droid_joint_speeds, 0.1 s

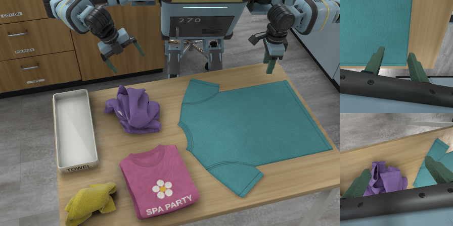R joints 72 83 -24 132 113 -86 30, 356 -299 916, -1 42 -91, -31 86 40, 110. L joints 137 54 -89 127 -76 95 -16, 403 219 927, 0 0 -100, -100 1 0, 48. Torso joints 316. Base. Camera 1426 -183 1828, -66 3 -75, 3 100 1

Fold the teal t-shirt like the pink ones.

[0.87, -0.60, -0.80, -0.01, -0.08, -0.16, -0.23, 0.00, 0.02, 0.00, 0.01, 0.00, 0.02, 0.01, 0.01, 0.56, -0.009, 0.000, 0.000, 0.00]
